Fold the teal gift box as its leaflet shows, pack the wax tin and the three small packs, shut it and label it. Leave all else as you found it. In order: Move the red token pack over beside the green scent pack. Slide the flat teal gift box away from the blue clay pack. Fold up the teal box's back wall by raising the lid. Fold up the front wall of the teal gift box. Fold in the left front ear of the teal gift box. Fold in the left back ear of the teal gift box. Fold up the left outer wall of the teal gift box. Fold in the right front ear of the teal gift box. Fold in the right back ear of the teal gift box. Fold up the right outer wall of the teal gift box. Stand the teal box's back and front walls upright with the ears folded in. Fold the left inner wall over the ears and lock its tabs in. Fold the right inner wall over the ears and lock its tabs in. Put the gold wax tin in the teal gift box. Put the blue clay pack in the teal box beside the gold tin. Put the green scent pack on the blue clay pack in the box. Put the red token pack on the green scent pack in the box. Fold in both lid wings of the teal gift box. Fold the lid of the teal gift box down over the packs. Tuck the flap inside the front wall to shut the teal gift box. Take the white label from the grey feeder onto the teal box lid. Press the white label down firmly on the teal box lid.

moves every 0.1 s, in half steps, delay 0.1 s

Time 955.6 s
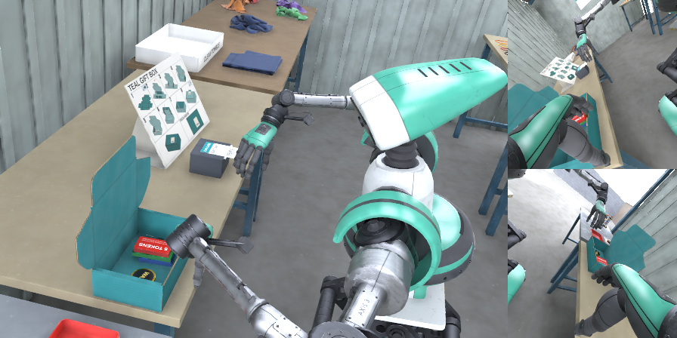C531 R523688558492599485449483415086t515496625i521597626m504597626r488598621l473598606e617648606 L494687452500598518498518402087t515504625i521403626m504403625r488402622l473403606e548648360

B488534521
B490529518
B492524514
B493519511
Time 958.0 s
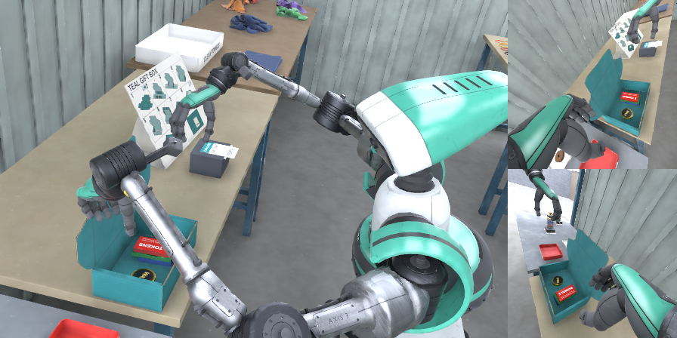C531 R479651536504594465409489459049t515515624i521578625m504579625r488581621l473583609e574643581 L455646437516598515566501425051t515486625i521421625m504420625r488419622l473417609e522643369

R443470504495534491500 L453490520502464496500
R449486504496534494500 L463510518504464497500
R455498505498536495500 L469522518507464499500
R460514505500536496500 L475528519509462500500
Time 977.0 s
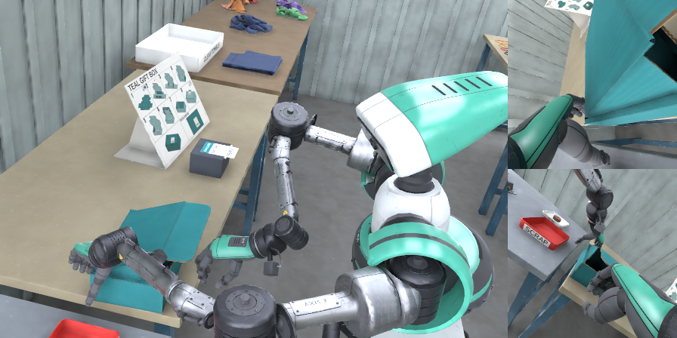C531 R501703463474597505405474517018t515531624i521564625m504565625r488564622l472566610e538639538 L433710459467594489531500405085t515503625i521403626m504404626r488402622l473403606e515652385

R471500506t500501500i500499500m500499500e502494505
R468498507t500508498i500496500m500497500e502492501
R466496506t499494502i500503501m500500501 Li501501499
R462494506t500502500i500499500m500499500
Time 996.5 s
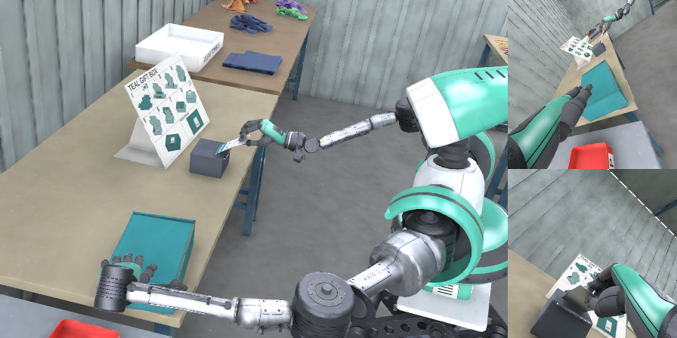C531 R516690617417553516448415510000t516542623i521554623m504553621r488561622l472563609e644650613 L462695431498598517513517402030t555396574i527357597m504346602r482355598l460377585e545650393

R487474421501496507500e483494498
R472486405500496504500e464500496
R464488394500494504500e450502494
R464492394500494504500e443502490
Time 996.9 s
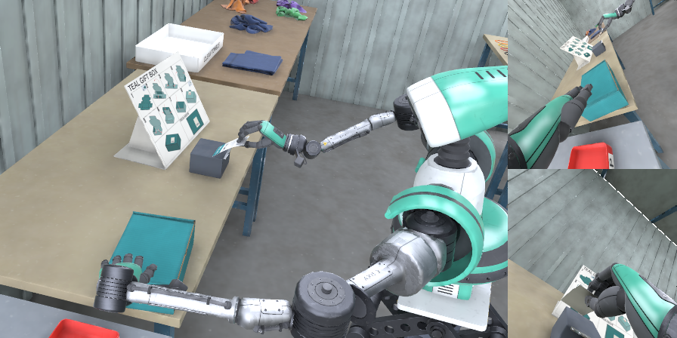C531 R512686601414550514451413509000t516542623i522554623m504553621r488561622l472563609e641649613 L462695431498598517513517402030t555396574i527357597m504346602r482355598l460377585e545650393

R465492392e437502488
R464490394498496504500e434502484
R465492392500494504500e433508479
R464490394500494504500e432508474
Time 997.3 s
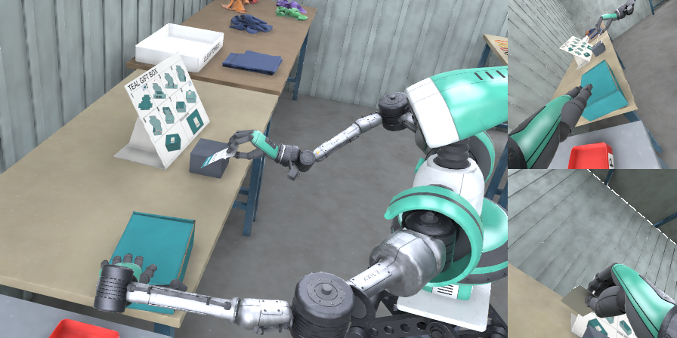C531 R505684580413548511453412508000t516542623i522554623m504553621r488561622l472563609e628649610 L462695431498599517513517402030t555396574i527357597m504346602r482355598l460377585e545650393

R466490395e429508468
R466492395501496503500e427508463
R464490394e427508458
R465492392501496503500e428510452
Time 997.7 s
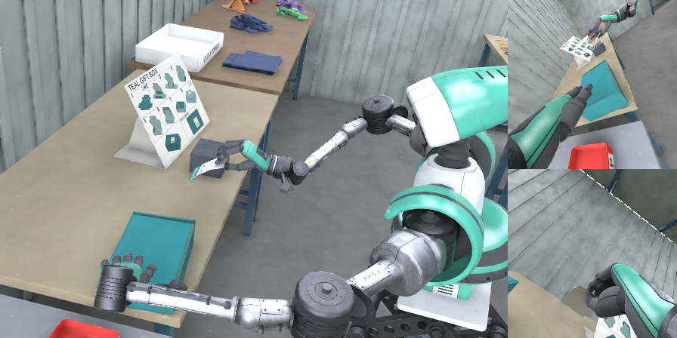C531 R497682558411546508455411506000t516542623i522554623m504553621r488561622l472563609e614651604 L462695431498598517513517402030t555396574i527357597m504346602r482355598l460377585e545650393

R465492392e428512446
R465490392e431510440
R467490393e434510435
R467490393502498501500e438510430
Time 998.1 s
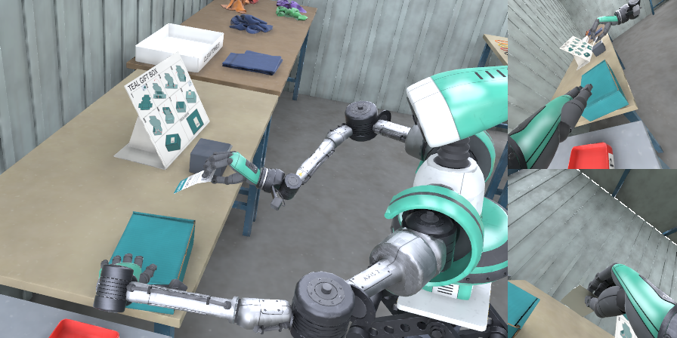C531 R489681533411545507455411505000t516542623i522554623m504553621r488561622l472563609e596653590 L462695431498599517513517402030t555396574i527357597m504346602r482355598l460377585e545650393

R466490395e441512423
R465492392e446512419
R465490392e450512414
R467492393501498503500e455512410
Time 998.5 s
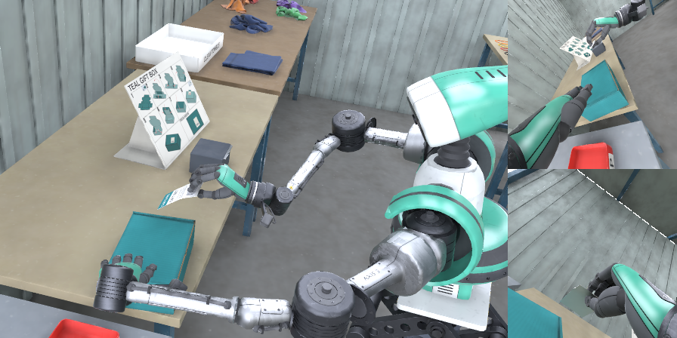C531 R482679512411545507455411504000t516542623i522554623m504553621r488561622l472563609e585656573 L462695431498599517513517402030t555396574i527357597m504346602r482355598l460377585e545650393

R467490393e464522408
R469490399e477540409
R480494435e491536440
R493498477
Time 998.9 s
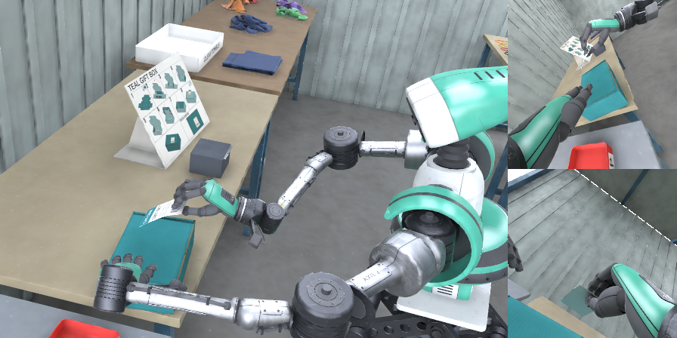C531 R476678493411544507456410504000t516542623i522554623m504553621r488561622l472563609e580660559 L462695431498598517513517402030t555396574i527357597m504346602r482355598l460377585e545650393

hold
hold
hold
hold
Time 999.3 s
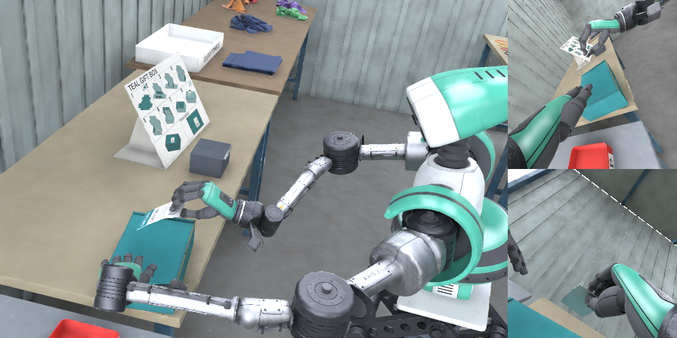C531 R476678493410544507456410504000t516542623i522554623m504553621r488561622l472563609e580662556 L462695431498598517513517402030t555396574i527357597m504346602r482355598l460377585e545650393

R493526501502498501500e507528495
R485556504504496500500e513554486
R480572506503496499500e517568479
R482564505502496501500e518560476 L500500504
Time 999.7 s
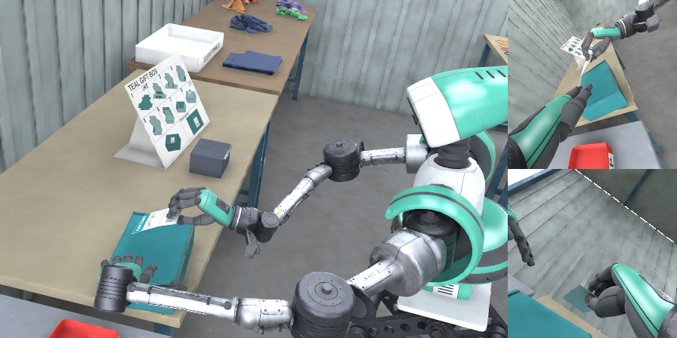C531 R473687493410544506456410501000t516542623i522554623m504553621r488561622l472563609e582671553 L462695431498598517513517402030t555396574i527357597m504346602r482355598l460377585e545650393

R488550503e515546478 L500500513
R496536500e512530484 L500502527496498500500
R503528499e508522488 L500506538494498499500
R504522500e508518493 L499504544494500499500
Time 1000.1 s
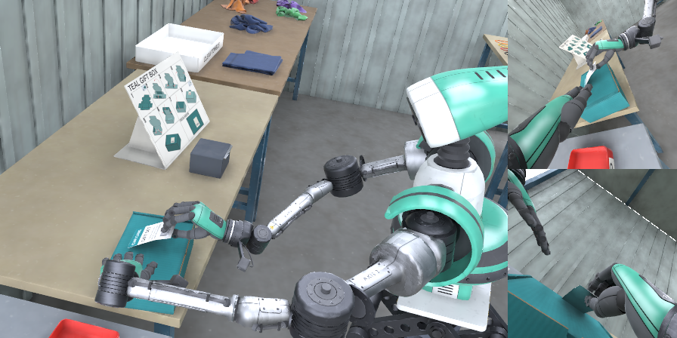C531 R472695493410544505456410500000t516542623i522554623m504553621r488561622l472563609e584678550 L462695436498599515514515402030t555396574i527357597m504346602r482355598l460377585e544650394

R504520502e507514495 L500506547494500499500
R502520501 L501506545494500499500
L500502529
R502504501
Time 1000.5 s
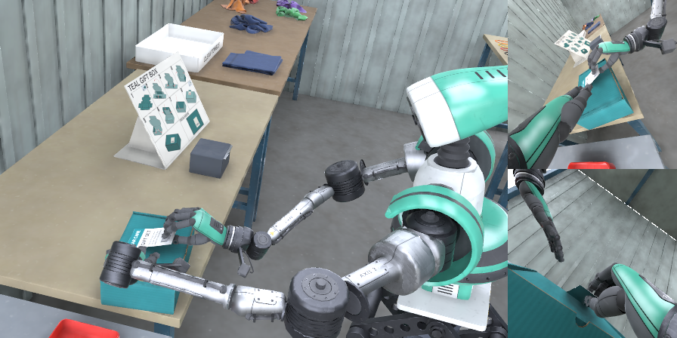C531 R472699493410544505456410500000t516542623i522554623m504553621r488561622l472563609e585680549 L461697444499599511514511402030t555396574i527357597m504346602r482355598l460377585e543650396

hold
hold
R500500500
hold
L501502521498500499500
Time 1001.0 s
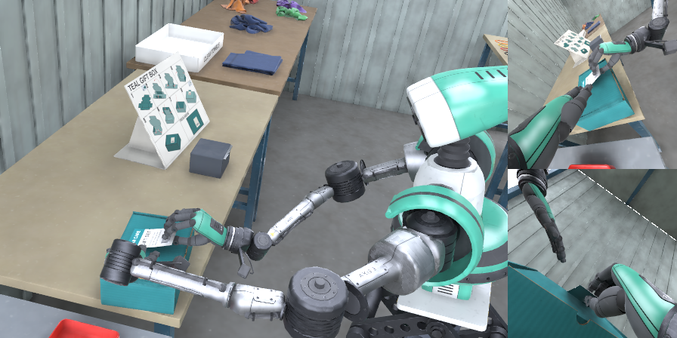C531 R472699493410544505456410500000t516542623i522554623m504553621r488561622l472563609e586680549 L461697444499599511514511402030t555396574i527357597m504346602r482355598l460377585e543650396

L503506555496500500500
L504508584496500500500
L505510591496500500500
L505518582496500500500
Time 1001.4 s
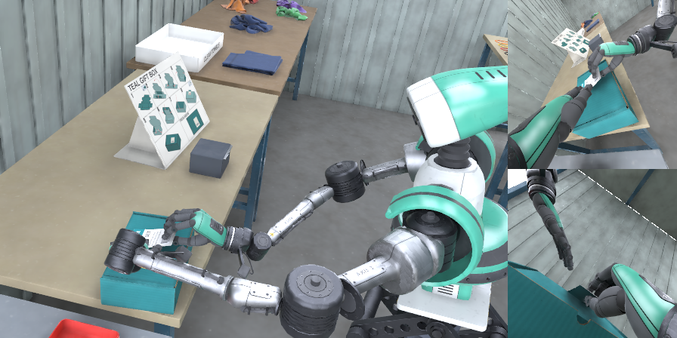C531 R472699493410544505456410500000t516542623i522554623m504553621r488561622l472563609e586680549 L462698453499600509514509401030t555396574i527357597m504346602r482355598l460377585e541651399

L504530566
L503540546
L503546526
L502544510
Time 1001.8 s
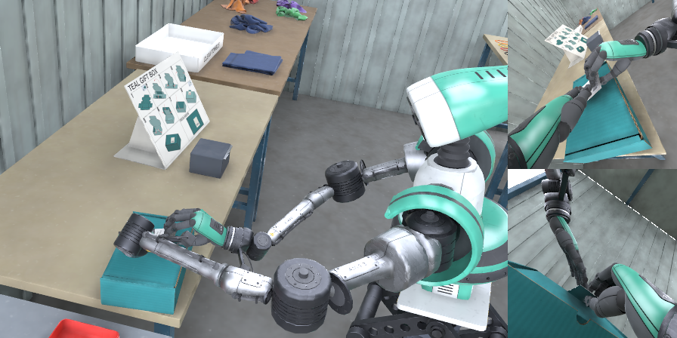C531 R472699493410544505456410500000t516542623i522554623m504553621r488561622l472563609e585680549 L462705468499600507514507401030t555396574i527357597m504346602r482355598l460377585e538654405

L501538498
L499534493e499504502
L500538491
L502536492m500503504
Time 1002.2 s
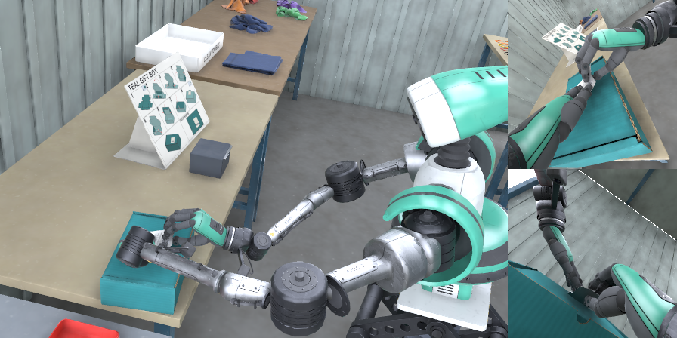C531 R472699493410544505456410500000t516541624i522553623m503553621r488561622l472563609e585680549 L462710468499600509514509401032t555396574i527354593m505344599r482354597l460377585e538655405

L501530494i499503504m499504505r500501501
Li499505506m499506507r500503504
Li499506508m499507509r500505505
L502520496i499507509m499506508r500505506
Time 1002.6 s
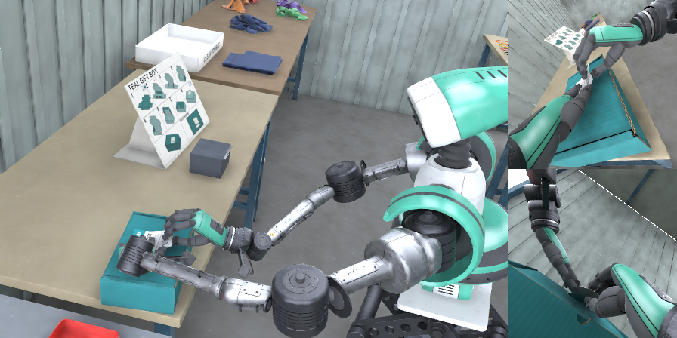C531 R472699493410544505456410500000t516541624i522553623m503553621r488561622l472563609e585680548 L462713468497599512514512402035t555396574i528351589m505341595r483352593l460377585e538656404

Rt499500500i499502500m500503500 Li499507510m499507509r500506506
Rt499500500 Li499508510m499509511r500505505
Rt500501500i499502500 Li499509511m499510512r500505506
Ri500502500m500503500 Li498509511m499511512
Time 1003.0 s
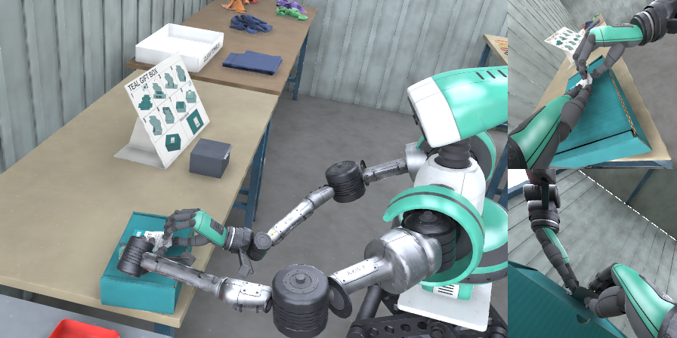C531 R472699493410544505456410500002t516538625i521555623m504555621r488561622l472563609e585680548 L462712468497599513514513402034t555396574i528353592m505342596r482353594l460377585e538656404

Ri500502500 Li498510512m499512513
Ri501502500m500503500 Li497511512m499512513r500506507
Ri501502500m500503500 Li498509510r500506507
Ri501502500m500503500 Lt501500500m499512512
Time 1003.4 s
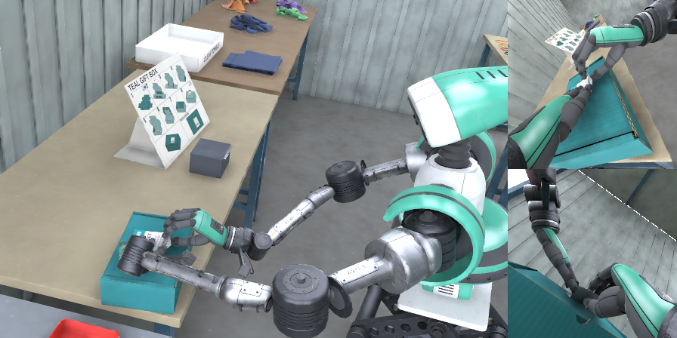C531 R472699493410543505456410500006t516537625i521557623m504558621r488561622l472563609e585680549 L462712468497599513514513402032t555396574i528355595m505344598r482354596l460377585e538656404

Ri500502500m500503501 Li497509509m499513513
Ri500502500m499504501 Lt499500500
Ri500502500 Lt501500500i497510510r500505506
Ri500502500m500503501 Li497511510
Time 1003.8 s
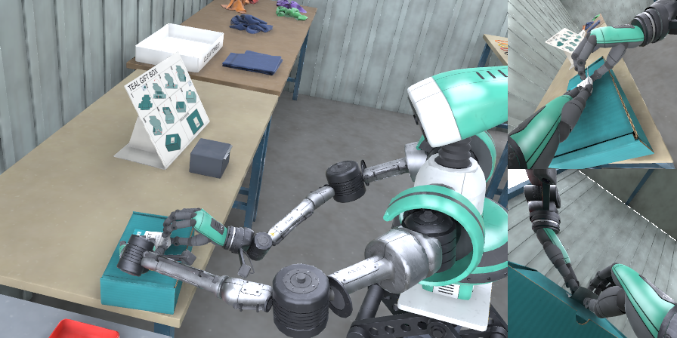C531 R472699493410543505457410500008t516537625i521559623m503562621r488561622l472563609e586680549 L462712469497599513513514402031t555396574i527356596m504345599r482355598l460377585e538656404

Ri500502500m500503501 Lt501500500m499512513r501505505
R501500498t500503499i501508501m500504501 Lm499513513r501504504
R507500499m500503500 Lt502501500i498511511m499513514r501504504
R512498497 Lt502501500i498510510m499514514r501504504
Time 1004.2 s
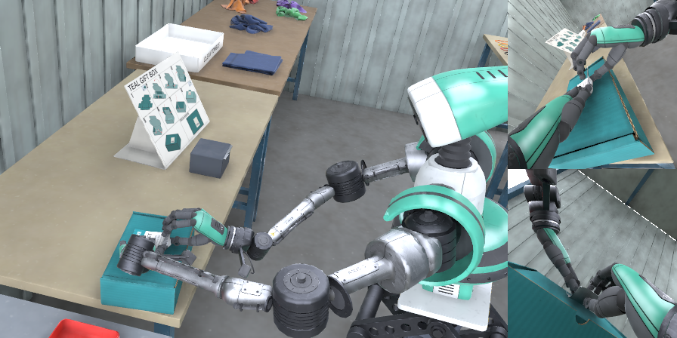C531 R473699493410543505457410500012t516538625i522562623m503566623r488561622l472563609e586680549 L462712469497599514513514402030t555396574i526357597m504345600r482356598l460377585e538656404

R516498499i500502500 Lt501500500
R520496496 Lt499500500
R522494495501500498500
R527488495 Lt498499500m498514514
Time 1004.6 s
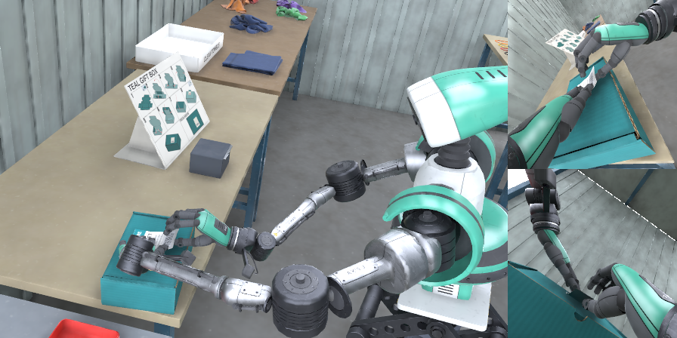C531 R475699493410544505456410500018t517535626i522568624m503568622r488561622l472563609e586681551 L462711469497599514513514402031t557397574i527357597m505346601r483356599l460377585e538656404

R530480497 Lt499499500i497510510r499503503
R535476510 Lt501500500m496514513r498502502
R538470527i499500501m500500502e514496558 Lt498499500
R547466545i499499501m501500502e522492575 Lt499500500i498507507m496514513
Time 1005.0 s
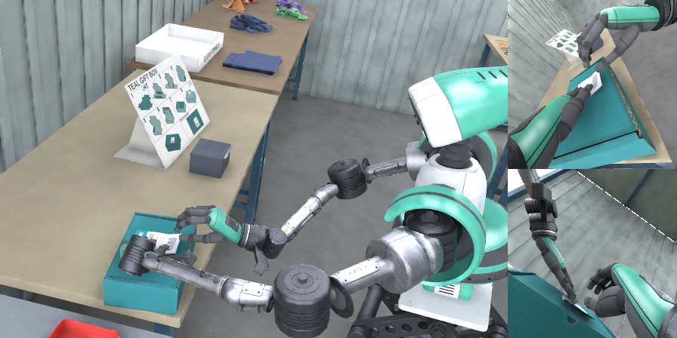C531 R483694494410544505456410500013t516540624i522568624m503568622r488561622l472563609e589682560 L463711468496599514513514402029t556396574i526359599m506346601r483356599l460377585e538656404

R552460558i499499501m501500502e530488585 Lt499500500r498502502
R544468552e529490569 Lt502501500i498506506m495515514
R519484529 Lt501500500
Li499505505r498501502
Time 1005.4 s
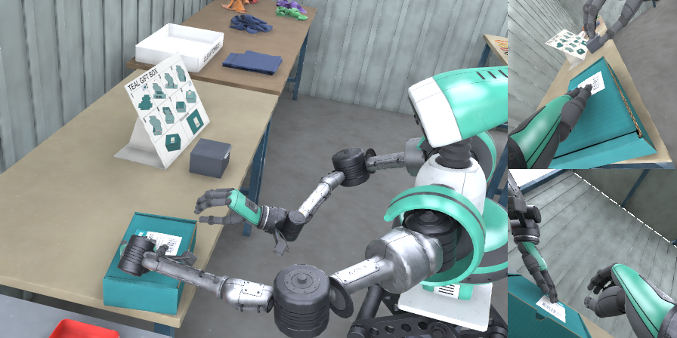C531 R493687504410544505456410500012t516540624i521567625m504568625r488561622l472563609e594680573 L463711468496599514513514402029t556396574i526359599m505346601r483356599l460377585e538656404

hold
Li500505505m495515514r499501501
Lt501500500i500505505
Li500504504m495516515r499504503
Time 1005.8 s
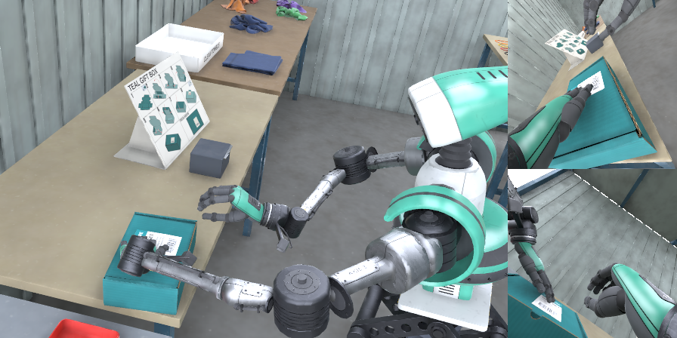C531 R493686504410544505456410500012t516540624i521567625m504568625r488561622l472563609e594680573 L462712468496599514512514402029t556396574i526358599m505346601r482355598l460377585e538656404

R493506501 Lr499501501
R490508502
Lt499500500i500503504
Li501503503m495517516r499501501
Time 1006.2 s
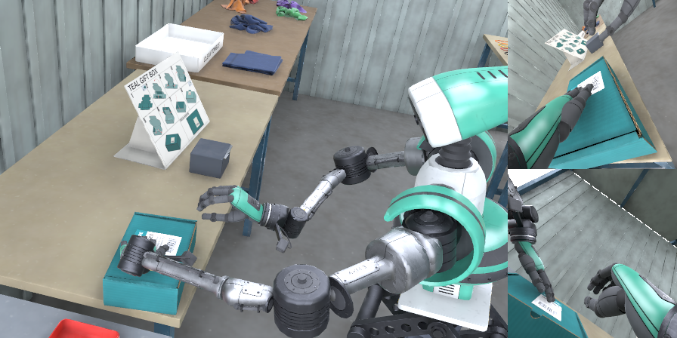C531 R493687505410544506456410500012t516540624i521567625m504568625r488561622l472563609e594680573 L462712468496599514512514402030t557396574i526358598m505346601r482355598l460377585e538656404

hold
Li501505505
Rt499487500i500499500m500498500r500506500l500506500 L499520493i501503503m494518517
Rt499481500i500504500m500504500r500509500l500509500 L504500495489496495500m494519517
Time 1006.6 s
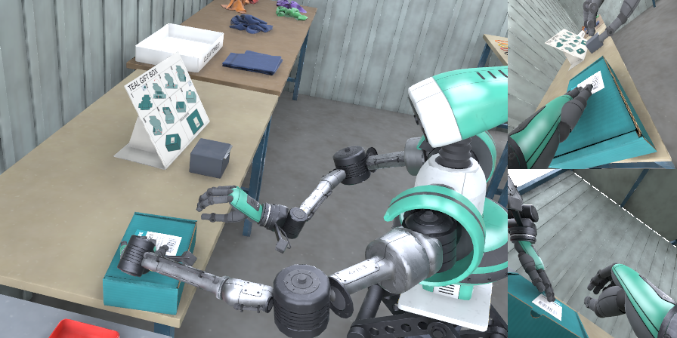C531 R493687505410544505456410500012t516540624i521567625m504568625r488561622l472563609e594680573 L462712468496599514513514402030t556396574i526357598m505345600r482355597l460377585e538656404

Rt499478500i500510500m500510500r500515500l501513500 L512484497491496496500r500501501
Rt499480500i500515500m500516500r500518500l500514500 L528482498i501501501
Rt500481500i500518500m500517500r500514500l500516500 L537494498493498497500i500497497m499514511r501499499
Rt500481500i500518500m500518500r500518500l500516498 L531516495m500509507
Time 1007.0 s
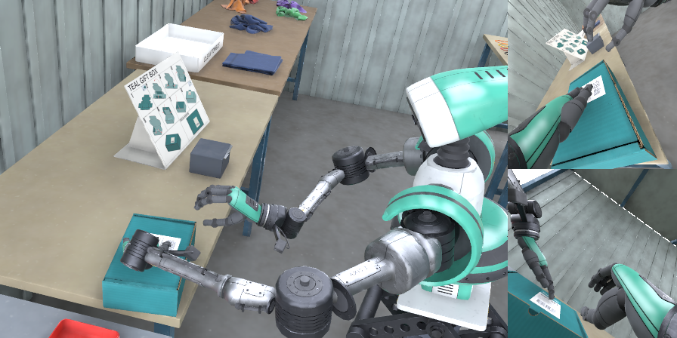C531 R492688505410544505456410500043t515518624i521576625m504577625r488576622l472577610e594680573 L465708468497599512514513402024t556396574i527360601m498355610r482356598l460377585e540655401

Rt500485500i500514500m500514500r500515500l501512497 L518536495m502508506
Rl501508497 L509550495i500499499m504507506
L506554496m506507507
L505548498m507508508
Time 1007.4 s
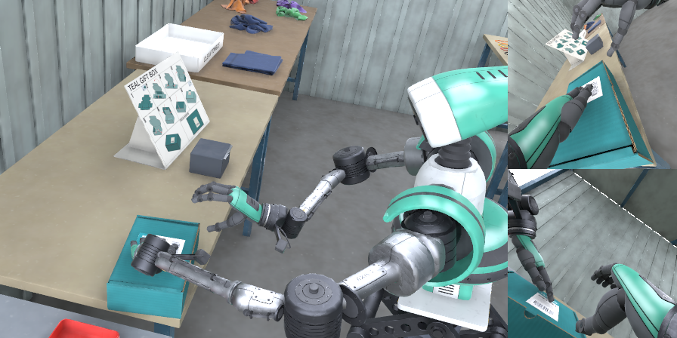C531 R492687504410544505456410500083t515498624i521596625m504596625r488596622l473594607e594680573 L469711467496599515516515402029t556396574i527357597m495349604r482355597l460377585e543656397

L504530502m508510511
L504504506i500500499m509512513
L509482509i499500500m510512513
L519472507i499500500m509512513r500501501
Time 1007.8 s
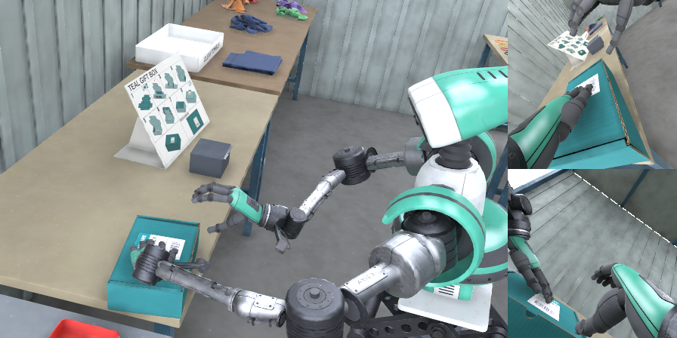C531 R492687504410544506456410500083t515497624i521596625m504596625r488597622l473596607e594680573 L469712467496599516516516403030t556396574i527356597m497346600r482354597l460377585e543656397

L530476501m509510510
R503498499 L544490497i500501501m508508507
L546504496m506502502
L533522496m504500499
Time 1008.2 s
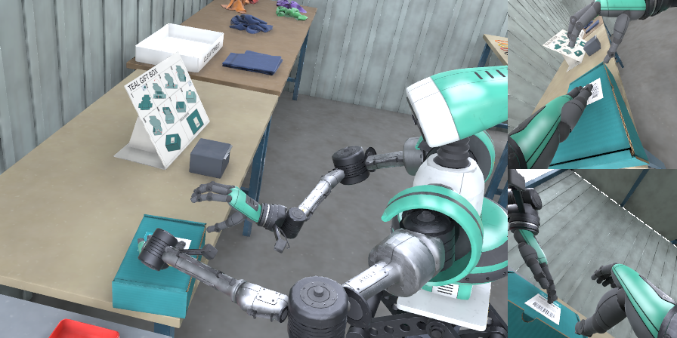C531 R492687505410544505456410500083t515497624i521596625m504596625r488597622l473596607e594680573 L474708468498599511515512402026t556396574i526356597m507356611r482355598l460377585e545653394

L516538494m502499498
L504548495m502500500e498504504
L504548497m501503503
L503538499
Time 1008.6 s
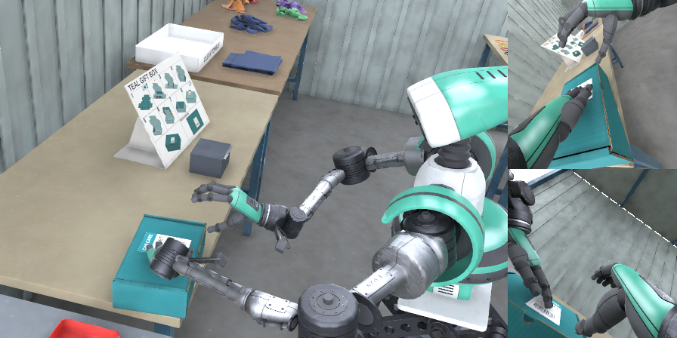C531 R492687504410544505456410500083t515497624i521596625m504596625r488597622l473596607e594680573 L478712467497599514515514402031t556396574i527356596m509344599r482354596l460377585e548653391

L504524502m500509510
L503498504m499509511
R496500503 L504476500i500503503r500503504
R499498506 L506462487490502497500m498510511r500503504
